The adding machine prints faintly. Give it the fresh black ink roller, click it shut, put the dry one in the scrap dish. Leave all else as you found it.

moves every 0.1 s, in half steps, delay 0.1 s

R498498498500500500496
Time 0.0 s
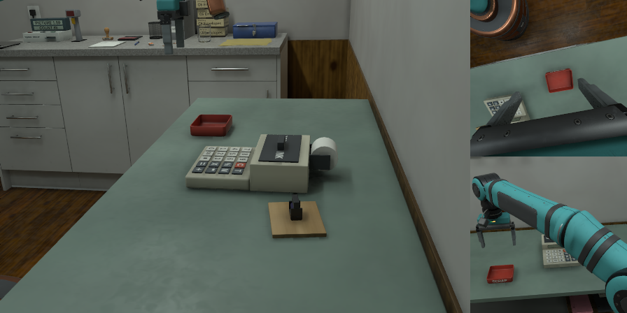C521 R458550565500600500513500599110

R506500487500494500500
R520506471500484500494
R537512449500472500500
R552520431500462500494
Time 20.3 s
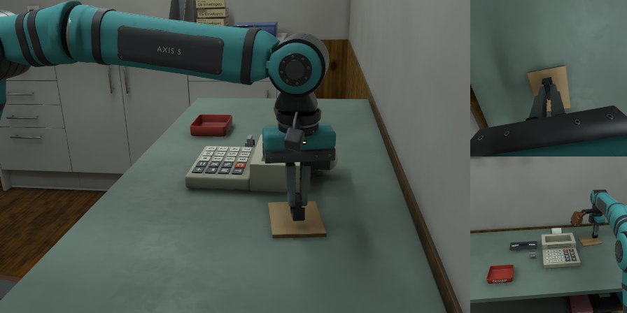C521 R523592428500600500400500496009

R494426604500512502500
R491460634500514500500
R489480648500516500500
R489492652500516500500
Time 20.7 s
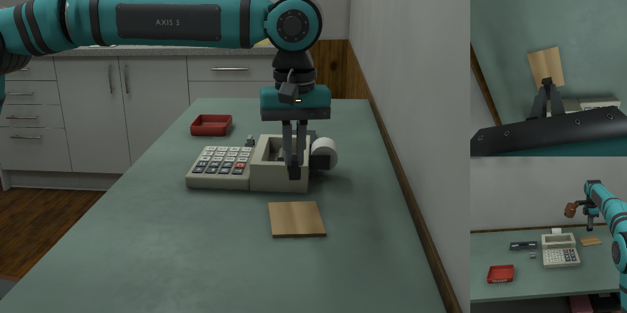C521 R522581441500600500400500501009

R489496652500516500500
R491498650500516500500
R490500644500516500500
R492510618502514500500
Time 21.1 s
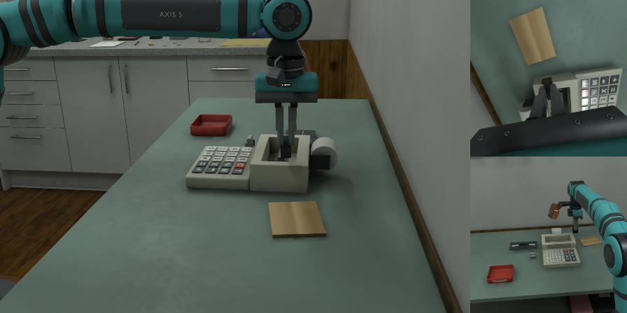C521 R521581464500600499400500509009

R492520588502510500500
R495522550
hold
hold
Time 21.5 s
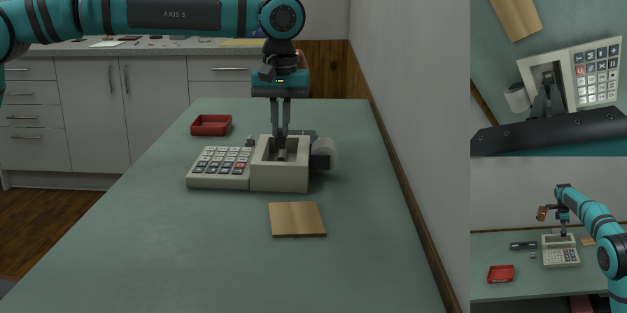C521 R520583480499600500401500516009

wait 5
R498496498
hold
hold
R496516497
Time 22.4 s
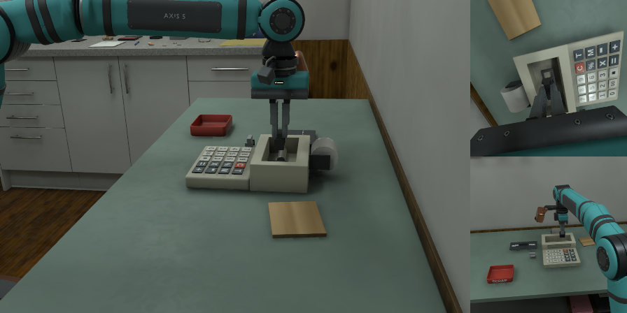C521 R520584481499600500401499516009

R496536497
R496548497500500498500
R498548498
R498540500
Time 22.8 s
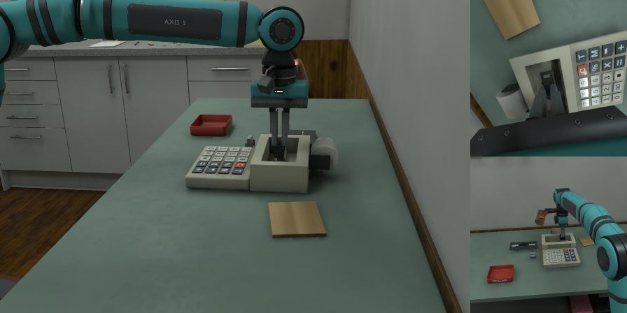C521 R520589481500600500401500516009

R498534500
R498530500
R498526500
R498520498
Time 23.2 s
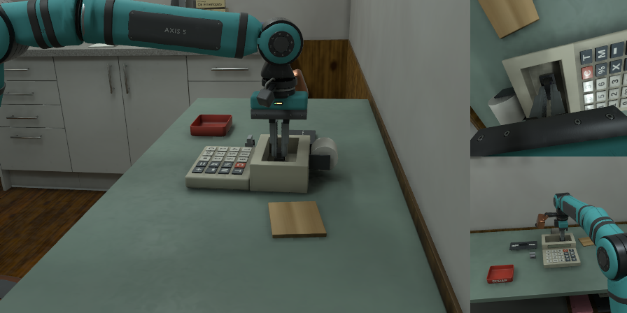C521 R520595481500600500401500516009

hold
hold
hold
R498502498500500500519
hold
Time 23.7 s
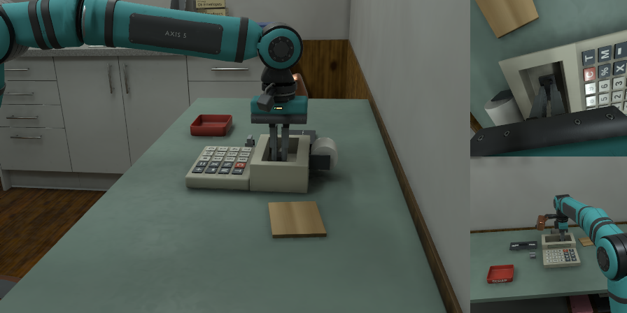C521 R520596481500600500401500516009

hold
hold
R496484499
R498466500
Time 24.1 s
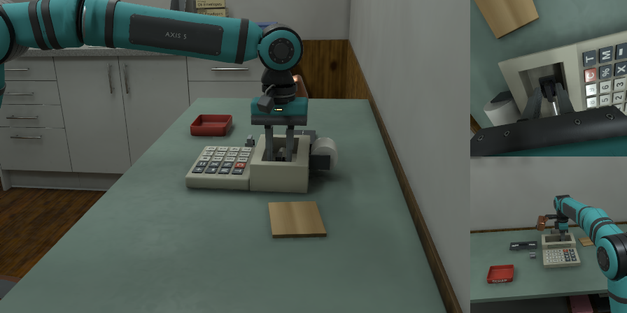C521 R520597481500600500401500516028

R500442512
R509422534
R517426563500500500504
R529448595
